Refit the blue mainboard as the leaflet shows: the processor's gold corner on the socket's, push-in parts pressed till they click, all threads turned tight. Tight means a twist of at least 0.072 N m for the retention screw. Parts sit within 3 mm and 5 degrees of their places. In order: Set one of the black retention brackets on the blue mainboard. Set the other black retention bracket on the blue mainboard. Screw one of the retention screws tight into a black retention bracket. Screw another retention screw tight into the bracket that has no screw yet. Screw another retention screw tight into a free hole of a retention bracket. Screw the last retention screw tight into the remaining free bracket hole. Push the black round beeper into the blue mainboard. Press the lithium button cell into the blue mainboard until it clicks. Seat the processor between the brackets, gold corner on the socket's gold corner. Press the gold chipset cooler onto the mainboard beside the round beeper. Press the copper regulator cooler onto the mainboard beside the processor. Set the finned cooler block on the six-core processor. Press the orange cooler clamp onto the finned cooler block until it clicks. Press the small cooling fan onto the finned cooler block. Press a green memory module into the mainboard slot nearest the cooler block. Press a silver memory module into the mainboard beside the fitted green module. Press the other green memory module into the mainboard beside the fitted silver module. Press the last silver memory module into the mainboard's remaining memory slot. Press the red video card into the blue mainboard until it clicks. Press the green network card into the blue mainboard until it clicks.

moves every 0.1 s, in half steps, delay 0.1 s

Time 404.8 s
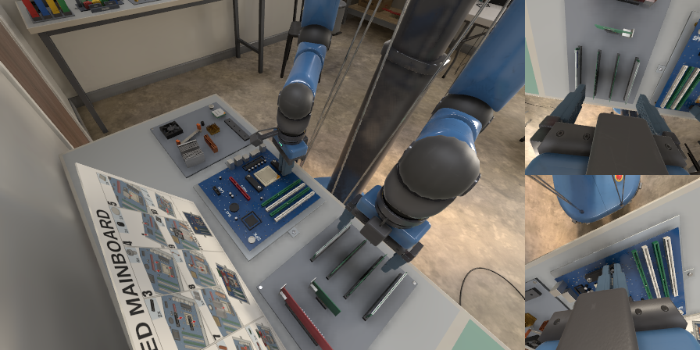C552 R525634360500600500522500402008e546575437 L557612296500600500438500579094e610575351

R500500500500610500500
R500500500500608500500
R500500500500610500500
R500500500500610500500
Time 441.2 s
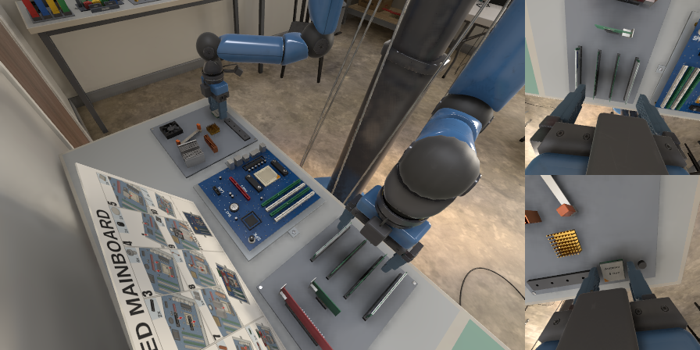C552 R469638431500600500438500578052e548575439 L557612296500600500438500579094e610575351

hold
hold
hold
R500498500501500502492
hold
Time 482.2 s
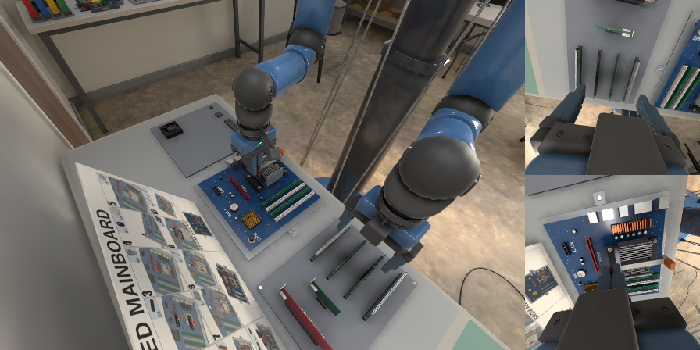C552 R503622350500600500578500562007e538573421 L557612296500600500438500579094e610575351

R500502500
hold
hold
hold
R500508500
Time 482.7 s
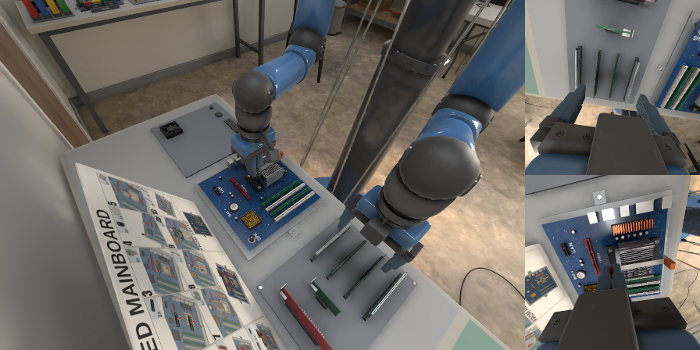C552 R503622350500600500578500562007e538573421 L557612296500600500438500579094e610575351

R500520500501500502500
R500524500
R500522500
R500520500
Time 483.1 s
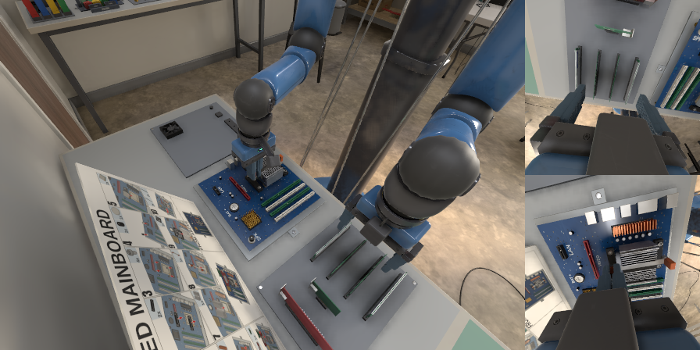C552 R503627350500600500578500562007e538573421 L557612296500600500438500579094e610575351

R500516500
hold
hold
R501500502498500501510
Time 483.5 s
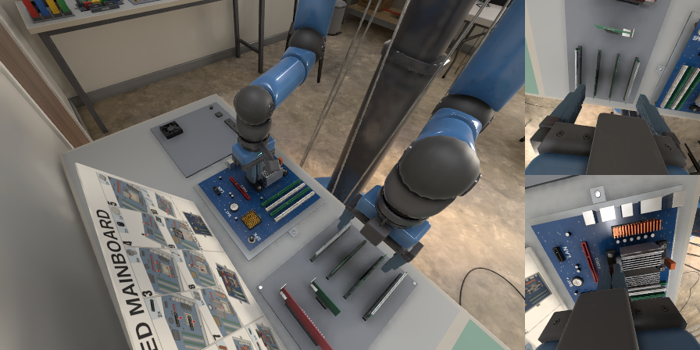C552 R503629350500600500578500562007e538573421 L557611296500600500438500579094e610575351

R501500502500500500506
R500502500500500500500
hold
R500496500
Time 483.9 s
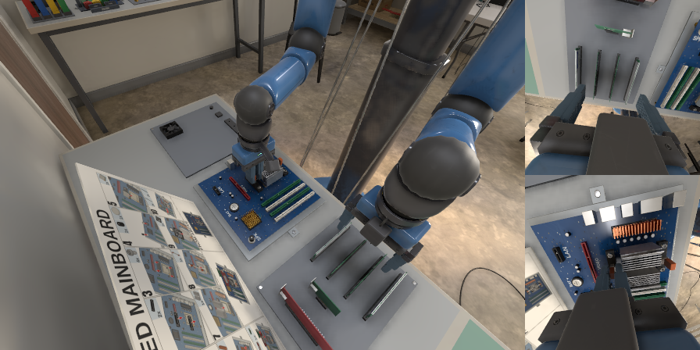C552 R503630350500600500578500562013e538573422 L557612296500600500438500579094e610575351

R500480500
R503464503
R514464511
R528474523500500500540
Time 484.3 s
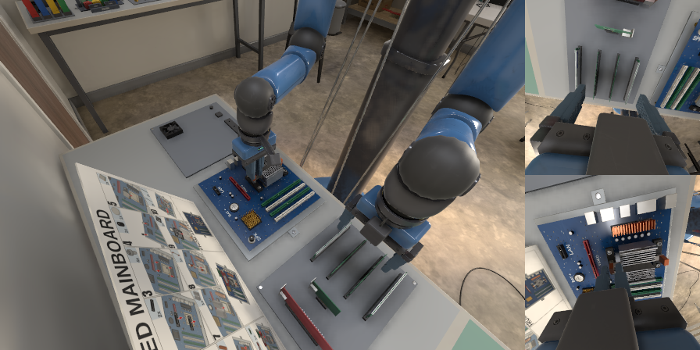C552 R503624350499600500578501562013e538573422 L557612296500600500438500579094e610575351

R538486531500500500540
R541496532500500500540
R528506523502500499540
R514512511502500499540
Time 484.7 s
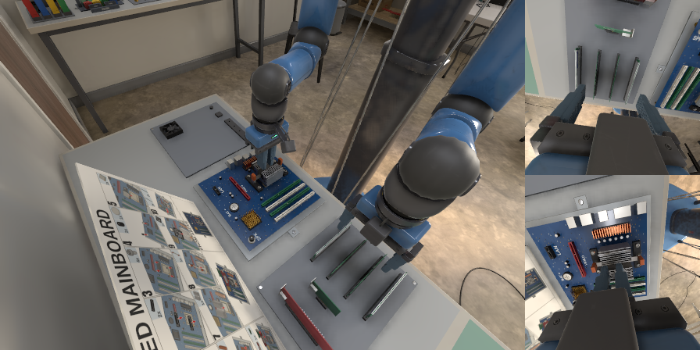C552 R511622357499600500578501562028e542575430 L557611296500600500438500579094e610575351

R505510502500500500540
R502504499500500500540
R500500500500500500529
hold
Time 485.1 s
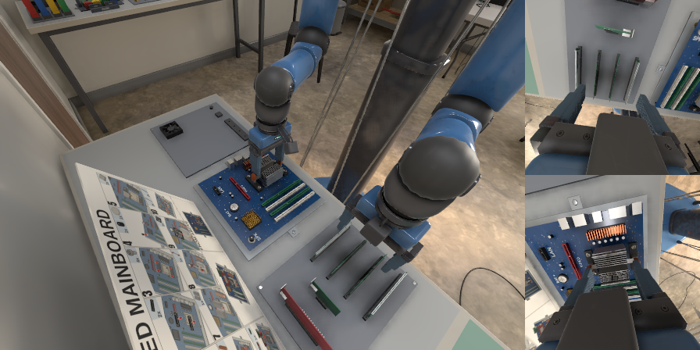C552 R512624357499600500578501562086e543575430 L557612296500600500438500579094e610575351

hold
hold
R500508500
R500516500
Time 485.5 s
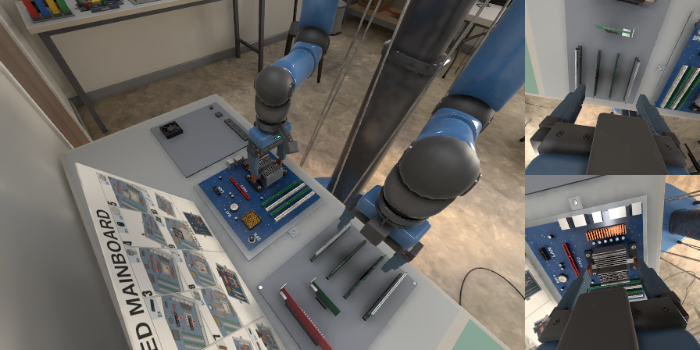C552 R512624357499600500578501562086e543575431 L557611296500600500438500579094e610575351

R500518500
R501518502
R499522503
R499528503
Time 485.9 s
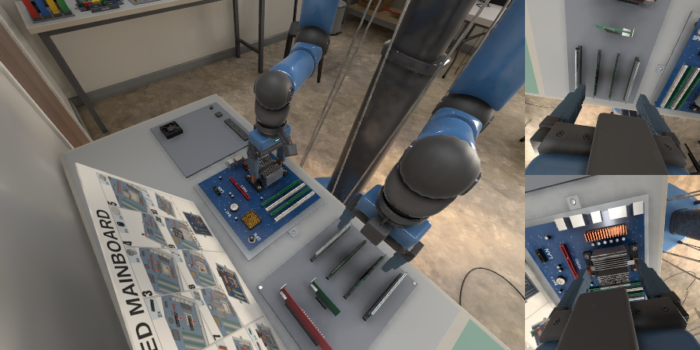C552 R512626357500600500578500562086e543575430 L558611296500600500438500579094e610575351

R499530503
hold
hold
R499520503500500500500
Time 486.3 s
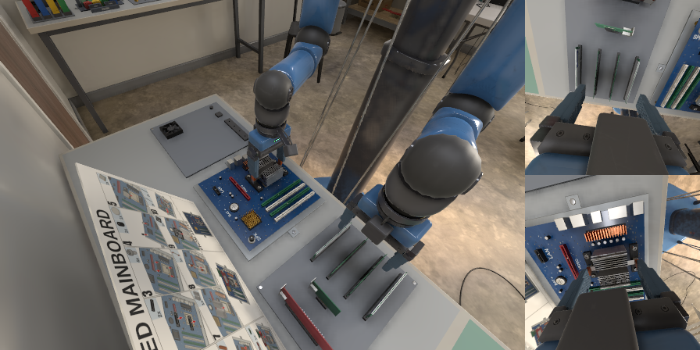C552 R512626357500600500578500562086e543575430 L558611296500600500438500579094e610575351

R501512502
R500506500
R500498500
R498482501
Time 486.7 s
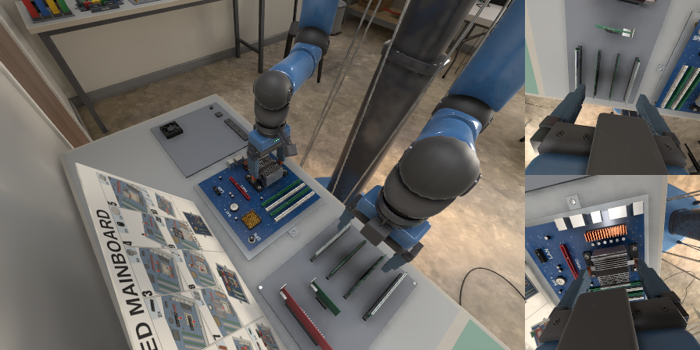C552 R512626357500600500578500562086e543575431 L557612296500600500438500579094e610575351

R492466506
R472470517
R450482531500500500484
R430494544
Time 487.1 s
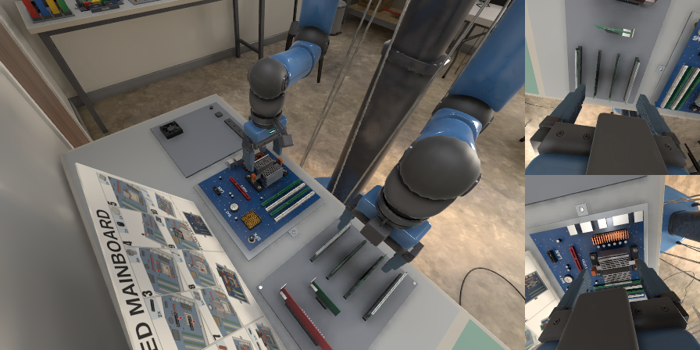C552 R506620361500600500578500562086e542575431 L557611296500600500438500579094e610575351

R415498551
R411500555
R409500556
R411500555
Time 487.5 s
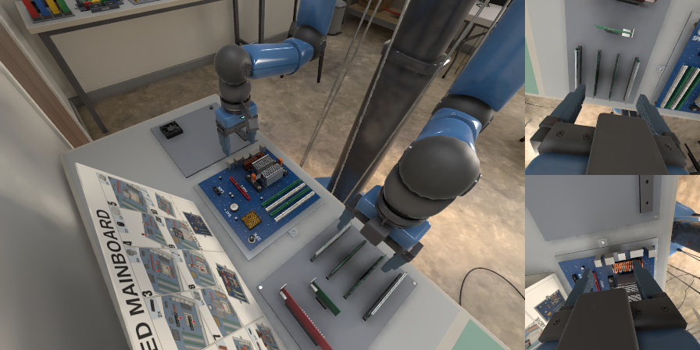C552 R489620371501600500578500562070e541575432 L557611296500600500438500579094e610575351

R411500555
R408498554
R408498554
R409500556
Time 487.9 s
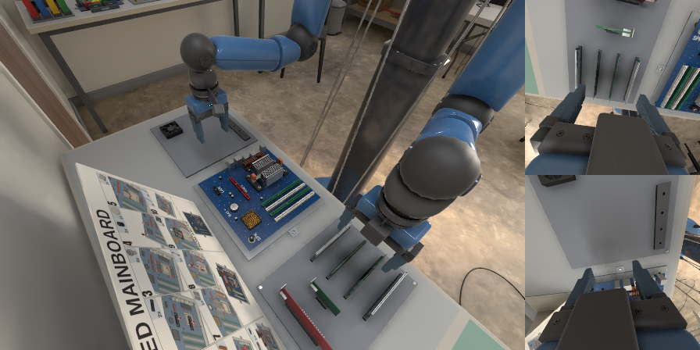C552 R467620385500600500578500562070e532574429 L557611296500600500438500579094e610575351

R409500556
R409498556
R411498555
R412500552
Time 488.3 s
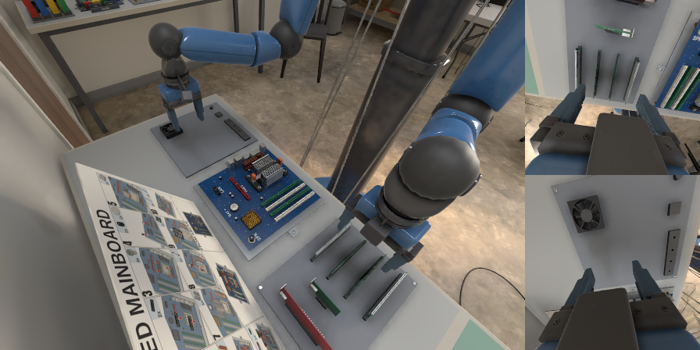C552 R447620397500600500578500562070e520571428 L557611296500600500438500579094e610575351

R417504550
R433520541
R452536530
R472546517
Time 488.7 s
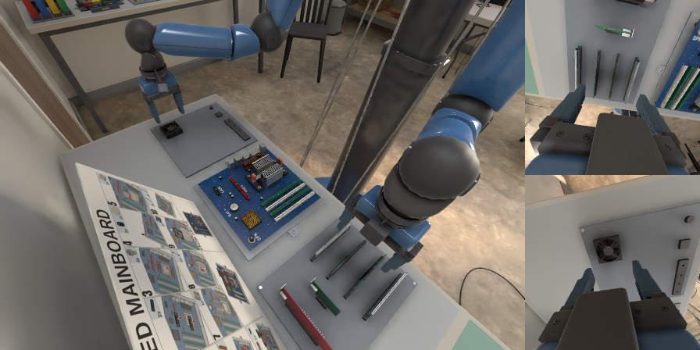C552 R432624407500600500578500562070e509567428 L557611296500600500438500579094e610575351

R488546507
R496536502
R500524500
R500512500
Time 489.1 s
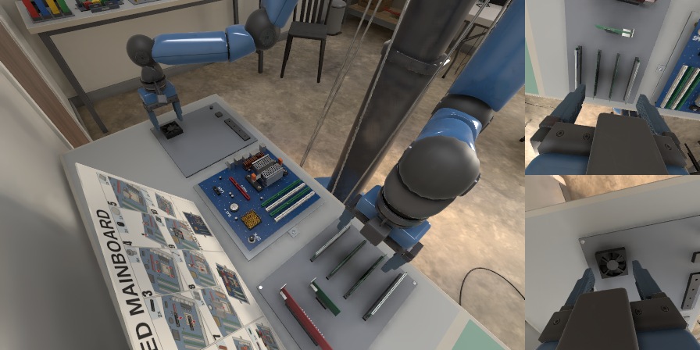C552 R431633408500600500578500562070e507566428 L557611296500600500438500579094e610575351

hold
hold
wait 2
R500514500
R500526500
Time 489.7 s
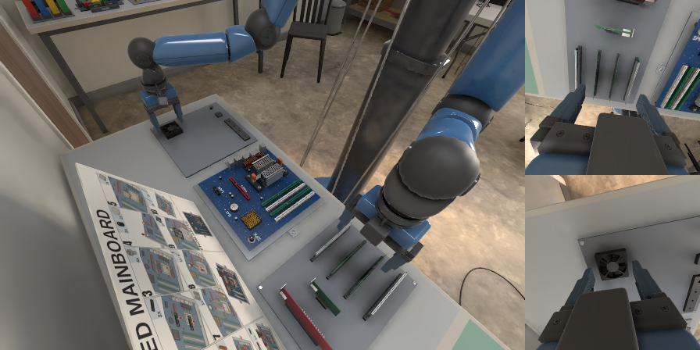C552 R431633408500600500578500562070e507566428 L557611296500600500438500579094e610575351

R500526500
R498518501
R500510500
hold
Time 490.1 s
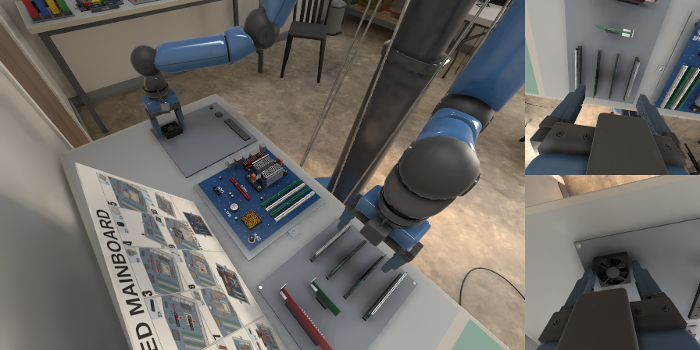C552 R430638408500600500578500562070e507565428 L557612296500600500438500579094e610575351

hold
R501498502500500500460
R501500502500500500460
R500500500500500500460
hold
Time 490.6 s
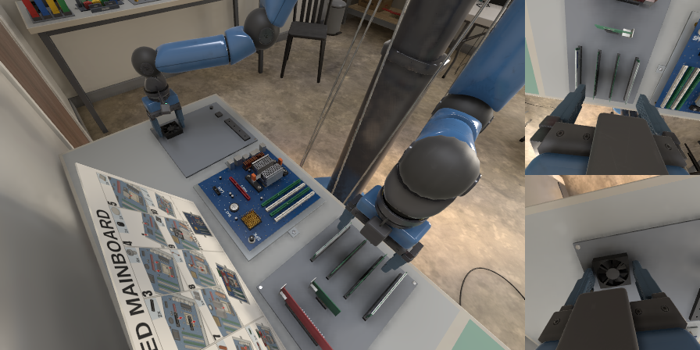C552 R431639408500600500578500562070e507565428 L557612296500600500438500579094e610575351

hold
R500498500500500500460
R500498500500500500490
R500500500500500500490
R500500500500500500490
hold
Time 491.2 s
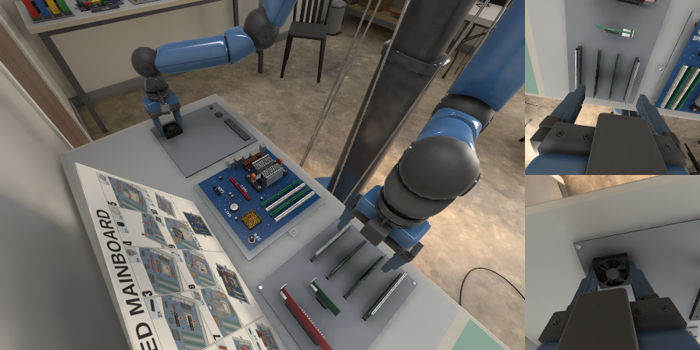C552 R430639408500600500578500562057e507565428 L557612296500600500438500579094e610575351

hold
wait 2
R501480502
R501456502
R502438499
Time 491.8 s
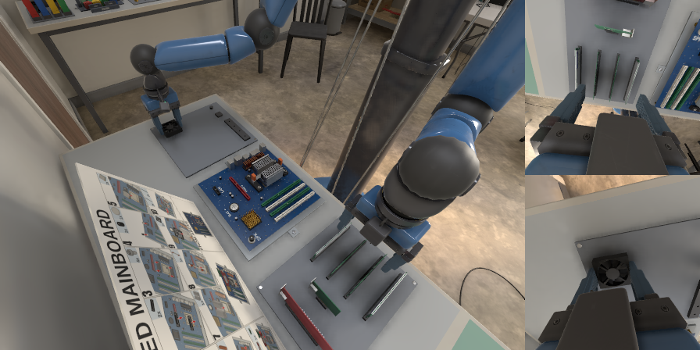C552 R430636408500600500578500562057e507565428 L557612296500600500438500579094e610575351

R504428498
R510426493
R521432488
R541452475
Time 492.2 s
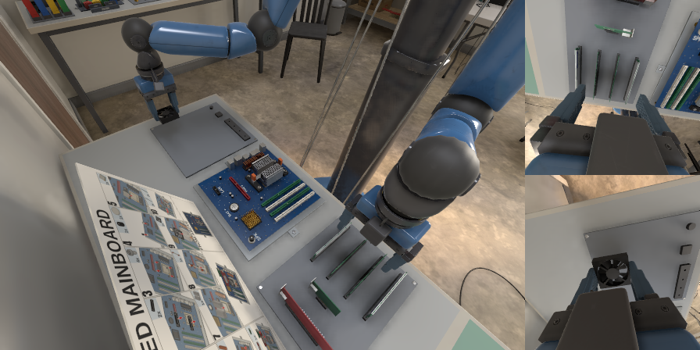C552 R433618406499600500578500562057e510567428 L557612296500600500438500579094e610575351

R564472461
R579488452
R584496448
R586500447
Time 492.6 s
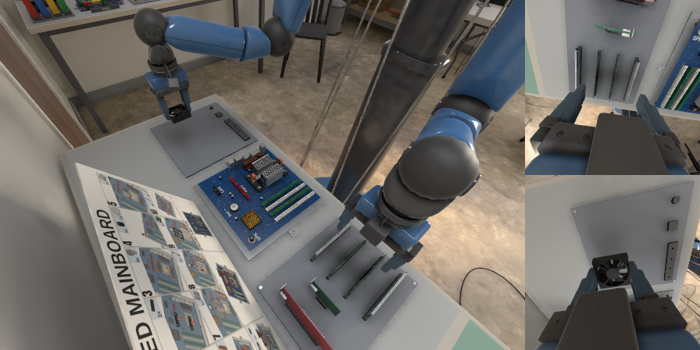C552 R446615398499600500578500562057e518570428 L557612296500600500438500579094e610575351

R588502448
R588502448
R586500447
R586500447
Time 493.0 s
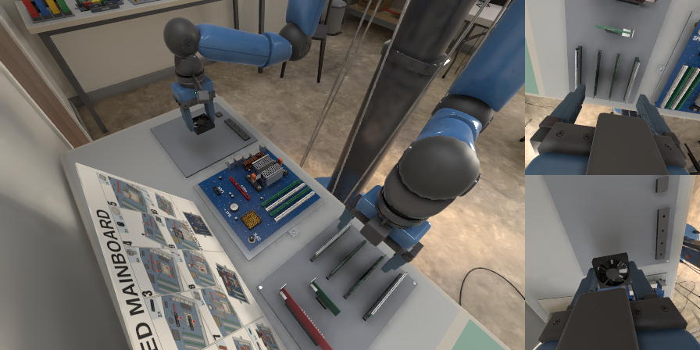C552 R468615385499600500578500562057e532574429 L557612296500600500438500579094e610575351

R586502447
R588500446
R586500447
R586500447
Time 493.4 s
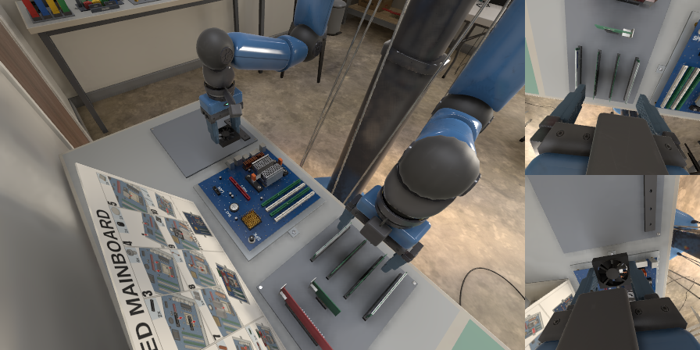C552 R487615373499600500578500562057e539575431 L557612296500600500438500579094e610575351

R586500447
R584500448
R580502449
R567506458
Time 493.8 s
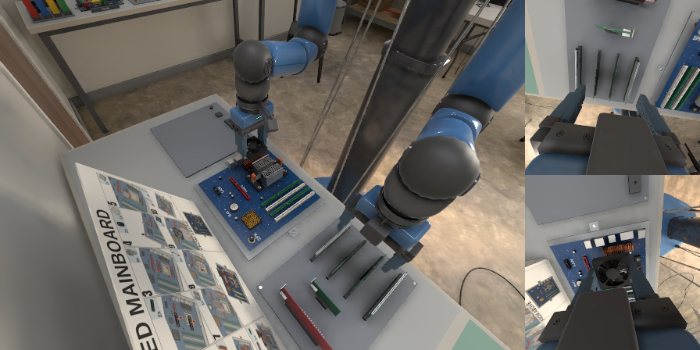C552 R506615362499600500578500562057e542575430 L557612296500600500438500579094e610575351

R547512468
R525520482
R508522494
R500520500
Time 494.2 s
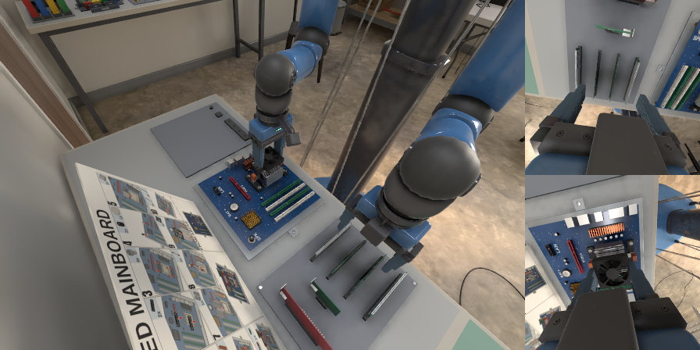C552 R512619357500600500578500562057e542575430 L557612296500600500438500579094e610575351

R498514501
R500508500
hold
hold
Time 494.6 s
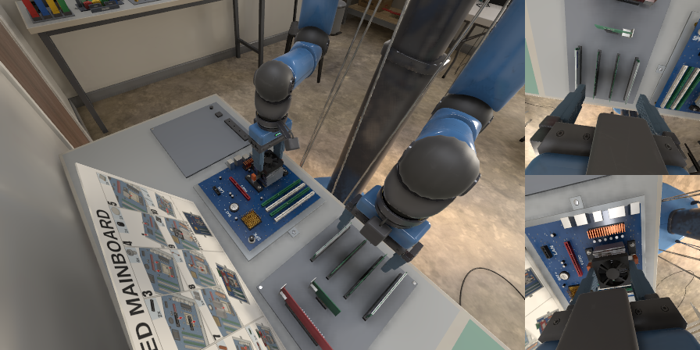C552 R512621357500600500578500562057e543575430 L557612296500600500438500579094e610575351

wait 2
R498506501
R496512502
R498512501
R500512500
